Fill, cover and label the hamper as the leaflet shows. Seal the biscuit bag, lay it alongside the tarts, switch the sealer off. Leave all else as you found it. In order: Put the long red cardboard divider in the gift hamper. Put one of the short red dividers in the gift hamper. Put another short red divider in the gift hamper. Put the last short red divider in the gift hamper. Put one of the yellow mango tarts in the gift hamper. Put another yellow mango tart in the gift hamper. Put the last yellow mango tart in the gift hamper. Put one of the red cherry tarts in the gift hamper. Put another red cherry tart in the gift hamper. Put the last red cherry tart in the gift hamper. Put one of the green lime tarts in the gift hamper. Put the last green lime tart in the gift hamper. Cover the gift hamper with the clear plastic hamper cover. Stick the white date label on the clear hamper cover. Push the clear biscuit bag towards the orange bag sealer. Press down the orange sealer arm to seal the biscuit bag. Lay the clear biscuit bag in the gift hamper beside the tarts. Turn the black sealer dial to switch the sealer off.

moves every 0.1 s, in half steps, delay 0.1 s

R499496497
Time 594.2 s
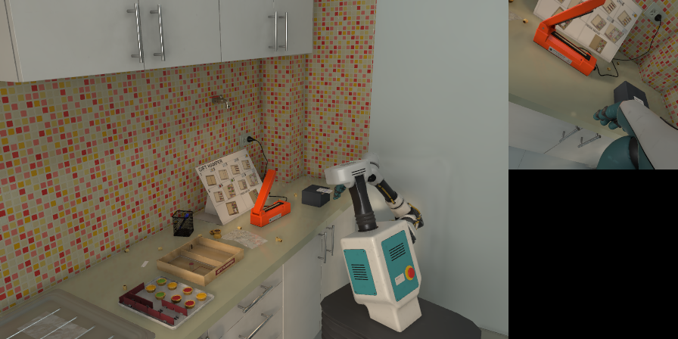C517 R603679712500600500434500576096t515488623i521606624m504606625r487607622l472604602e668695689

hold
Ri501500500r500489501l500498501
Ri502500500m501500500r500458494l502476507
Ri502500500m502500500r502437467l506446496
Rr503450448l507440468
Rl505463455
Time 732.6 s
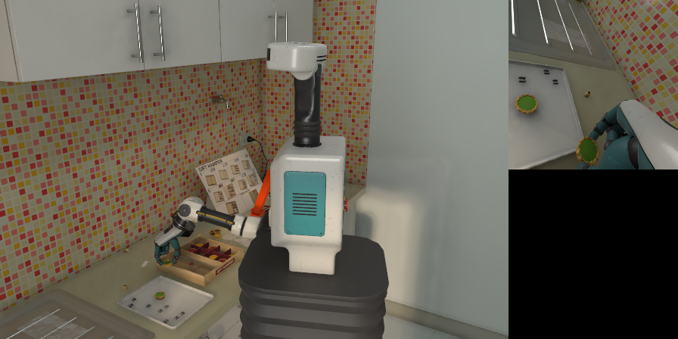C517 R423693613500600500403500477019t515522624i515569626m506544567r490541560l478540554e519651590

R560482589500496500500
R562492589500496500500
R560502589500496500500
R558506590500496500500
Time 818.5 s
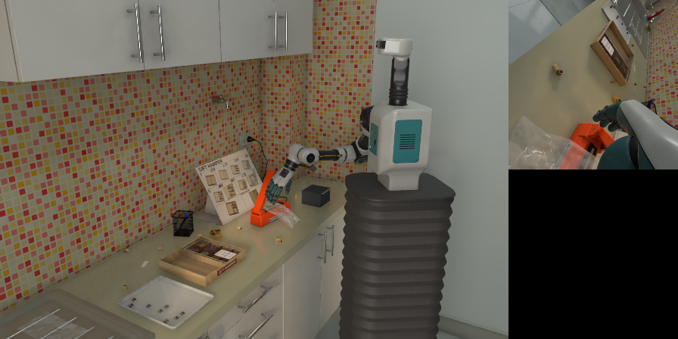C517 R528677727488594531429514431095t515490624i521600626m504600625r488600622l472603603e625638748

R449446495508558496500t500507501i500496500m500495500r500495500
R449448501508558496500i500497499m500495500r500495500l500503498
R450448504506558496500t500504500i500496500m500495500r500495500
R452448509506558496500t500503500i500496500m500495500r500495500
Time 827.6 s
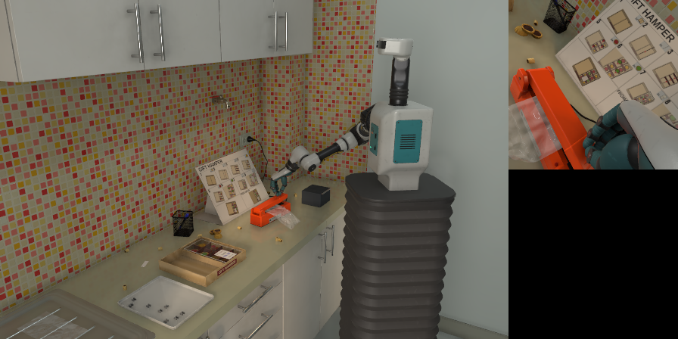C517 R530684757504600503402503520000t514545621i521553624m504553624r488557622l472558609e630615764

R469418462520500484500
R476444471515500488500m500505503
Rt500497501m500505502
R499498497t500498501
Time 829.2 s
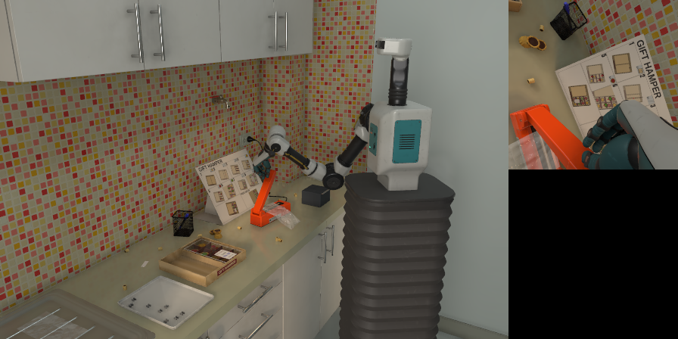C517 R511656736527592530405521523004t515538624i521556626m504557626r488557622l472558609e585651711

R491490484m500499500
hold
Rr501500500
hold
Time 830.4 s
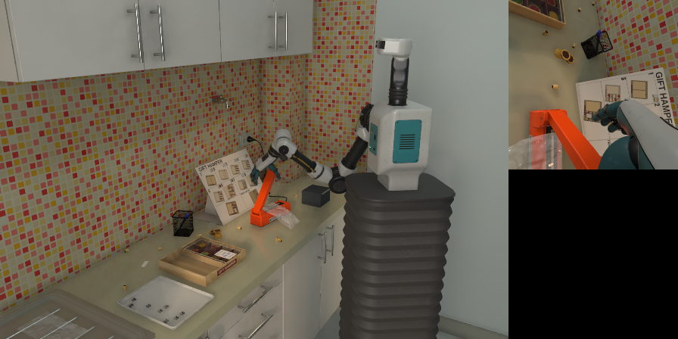C517 R517661729513592538403520485096t515483620i521612620m504613621r487611618l471608600e599655716

R542538483495444502500m500506497r500508496l500508494
R543542487495444502500
R541542491493444502500
R540546495493444502500
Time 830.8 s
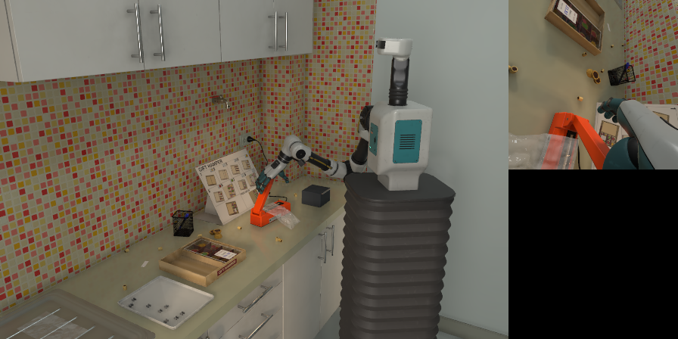C517 R525670727497593537416517449096t515476616i522618617m504618618r487619614l471616594e618649736

R539548499493444502500t500499500
R536550500492444504500
R534552501494444504500
R527552503495448502500
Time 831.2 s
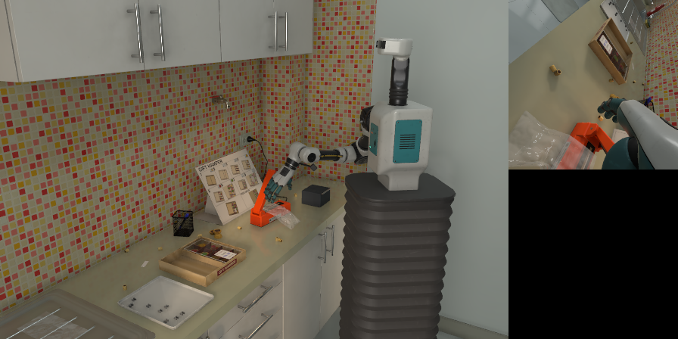C517 R532680727482594529442513420096t515476616i522618617m504618618r487619614l471616594e629630755

R520552505495452502500
R511546504495466502500
R506542502497482501500
R501530498500492500500
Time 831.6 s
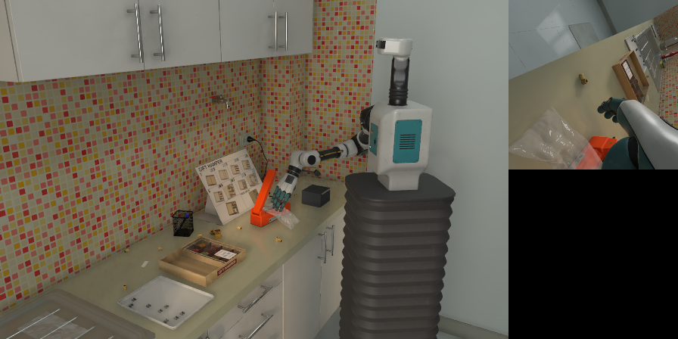C517 R535690728474594521463510408096t515476616i522618617m504618618r487619614l471616594e631627757

hold
R499500497
hold
hold
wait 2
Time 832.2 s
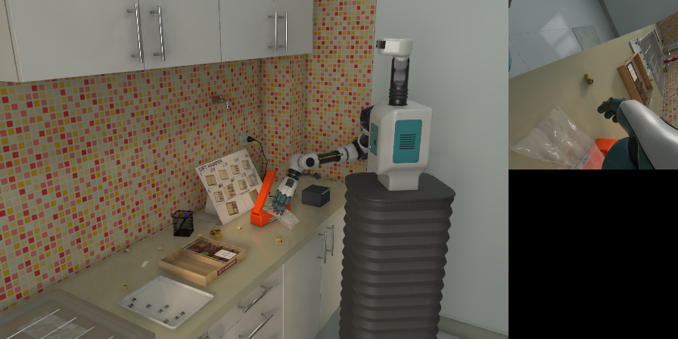C517 R535692728474594521464511407096t515476616i522618617m504618618r487619614l471616594e631630755

R497498497
hold
hold
hold
R498516499
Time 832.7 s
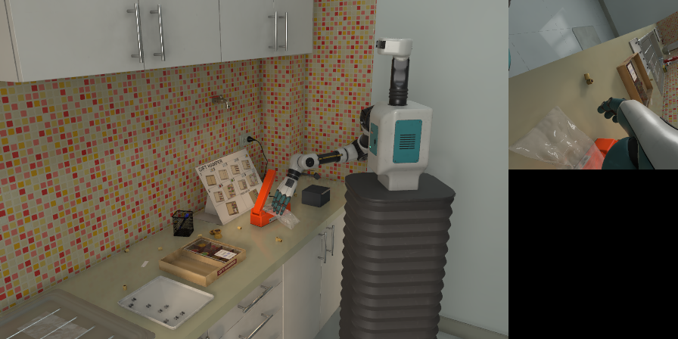C517 R535692727474594521464511407096t515476616i522618617m504618618r487619614l471616594e631631754

R497532501499500497500
R498542499
R498538499
R499540497
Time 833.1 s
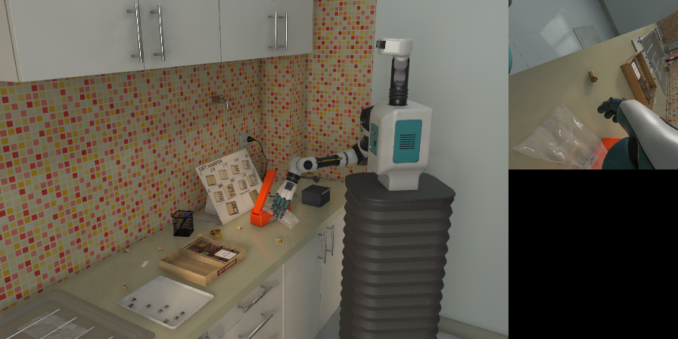C517 R535698728475595520464510407096t515476616i522618617m504618618r487619614l471616594e631638748

R499534497
R499522496
R501506498
hold
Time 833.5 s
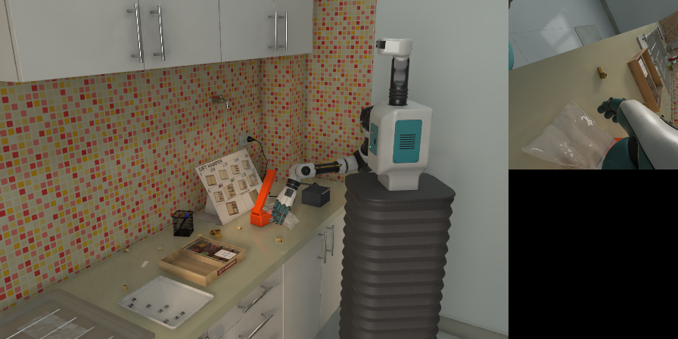C517 R535705728475595520464510407096t515476616i522618617m504618618r487619614l471616594e631642744

hold
hold
Rt500508505i500490507m500488507r500488507l500489508
Rt500513507m500487507
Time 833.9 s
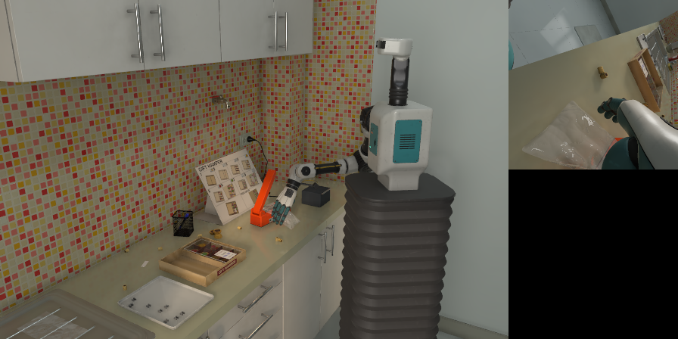C517 R535704728475595520464510407096t515477618i521616618m504616620r487616616l471613596e631642744

Ri500486507m500487505r500488505l501490507
Rt500513504i499484504m500488502r500488502l501491505
Rt500513502i500487502m500487500r500488501l501493504
Rt500509501i500488500m500488500r500488500l500494503
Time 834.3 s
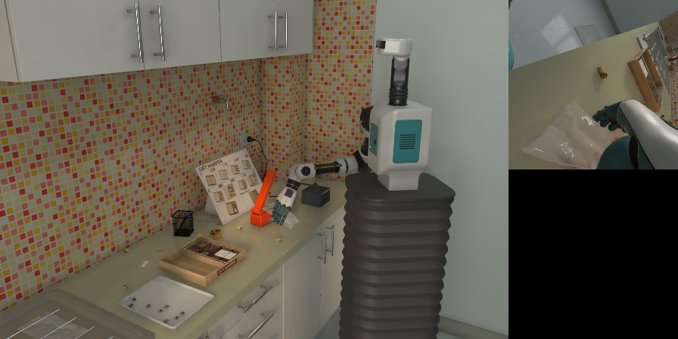C517 R535704728475595520464511407088t515494624i521596626m504598625r487598622l472599605e631642744

Ri500491499m500488500r500489500
Rt500511500i500490500m500488500r500489500l500492503
Rt500511500i500488500m500488500r500488500
Rt500511500i500490500m500494500r500489500l500488502
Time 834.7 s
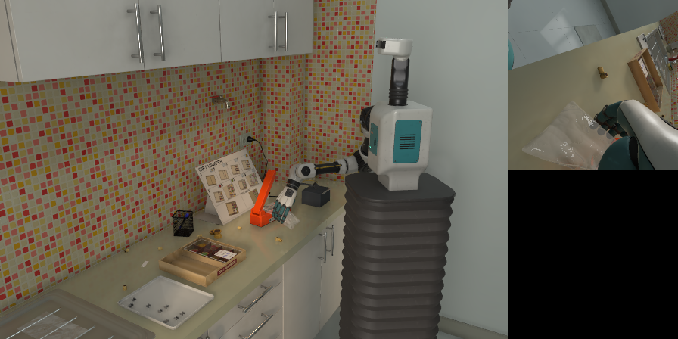C517 R535704728475595520464511407058t515508625i521581626m504581625r487582622l472591608e631642744

Rt500510500i500495500m500495500r500495500
Rt500499500m500499500r500494500l500489500
Rt500499500i500499500m500498500r500494500l500490500
Ri500498500m500498500r500494500l500492500
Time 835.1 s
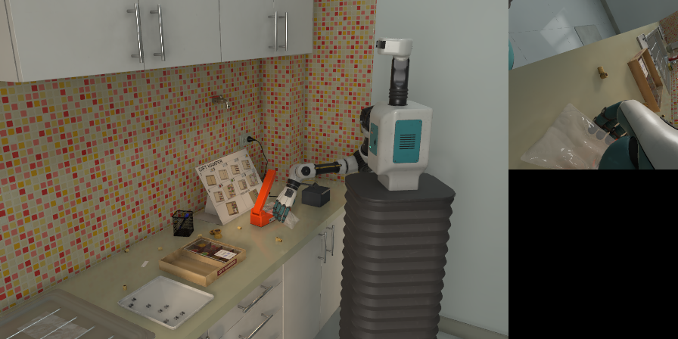C517 R535704728475595520464511407053t515510625i521578626m504578625r488575622l472578609e631642744

hold
Rt500501500r500498500l500498500
Ri500499500m500499500l500498500
Rt500502500m500499500r500499500
Ri500498500m500498500r500498500l500498500
Rt500502500
Rt500502500i500498500
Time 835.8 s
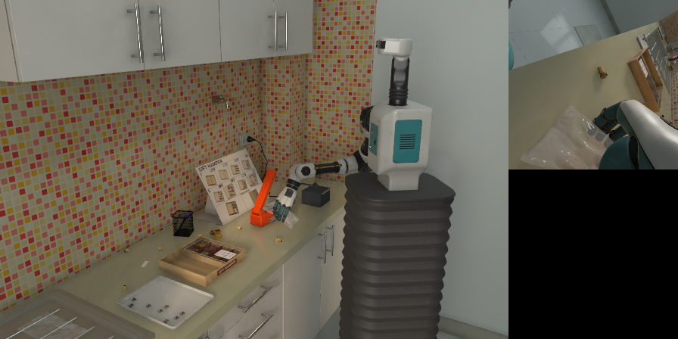C517 R535704728475595520464511407047t515512625i521574626m504574625r488569622l472572609e631642744

Rt500503500i500498500m500498500r500498500l501498500
R501496498
R505482493i500498500m500498500r500498500l500498500
R510468489t500502500i500498500m500498500r500498500l500498500
R520460479t500502500r500498500l500498500
R529458472t500503500i500498500r500498500l500498500
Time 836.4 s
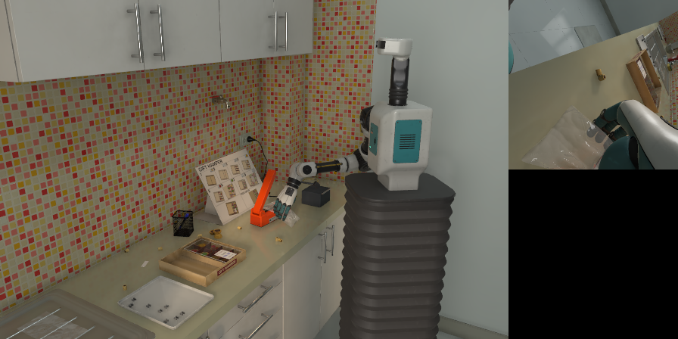C517 R536701727475595520464511407043t515514625i521572626m504572625r488567622l472569609e633638748

R532464469m500499500r500498500l500498500
R526474473i500498500m500498500r500498500l500498500
R514486484t500502500r500498500l500498500
R505494493t500502500i500498500m500498500l500498500
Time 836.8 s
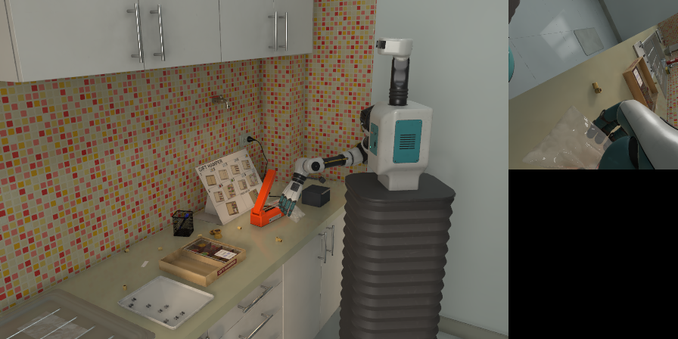C517 R542695722475595521464511407039t515516625i521570626m504570625r488565622l472567609e636633752

Rt500503500r500498500
Ri500498500m500498500l500498500
Rt500503500i500498500r500498500
Rm500498500r500498499l500498500
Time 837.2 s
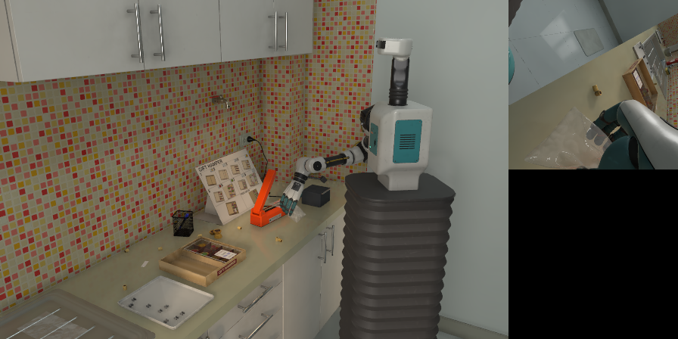C517 R542694721475595520464511407035t515518625i521568626m504568625r488563622l472565609e636632752

Rt500503500i500498500m500498500r500497499l500498500
hold
Rt500503499i500498499m500498500r500498500l501498500
Ri500498499r500498500
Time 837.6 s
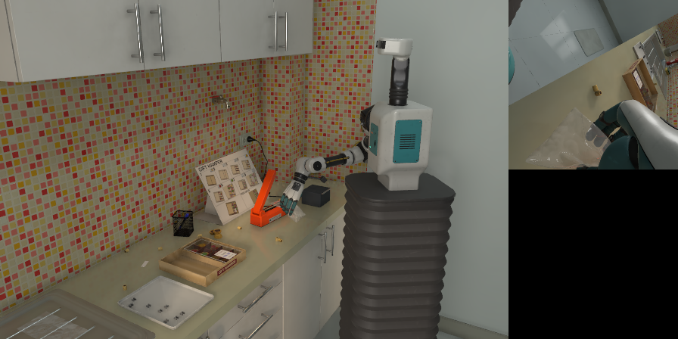C517 R542694721475595520464511407030t515521625i521566625m504565625r488561621l472563609e636632752

Rt500502500i500498500l500498500
Rm500499500
hold
Rt500502500i500498500m500499500r500498500l500499500
R503498492t500503500m500498500
R514504479498502499500i500498500r500498500l500498500
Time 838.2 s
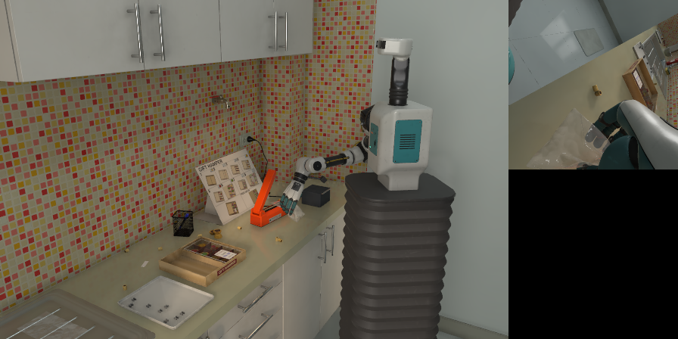C517 R542694721475595520464510407026t516523625i521563625m504563625r488558622l472560609e637632752

R525506458495502496500i500498500r500498500
R529502434494502494500t499502500i500498500m500498500r500498500l500498500
R517488415494502492500t499503499r500498500
R493470404493502491500i500498499m500498500r500498500l501498500
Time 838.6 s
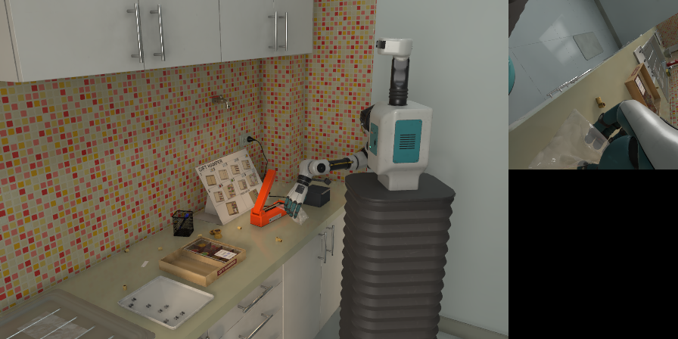C517 R547695710479596517463508407022t515525625i521561626m504561625r487556622l472558609e641643741

R469456407493502489500i500498500r500498500
R447450414493502489500
R434448422493502491500t500501500l500499500
R426448432494500492500
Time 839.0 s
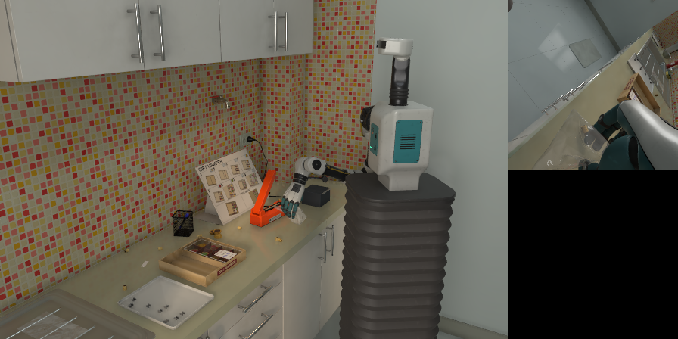C517 R537685691485598512462505408019t515526624i521560626m504560625r487554622l473556609e627660714

R419450440494500492500m500499500
R412454448494502494500t500502500i500499500r500499500l500499500
R402460458494502494500
R398472471494502494500m500499500
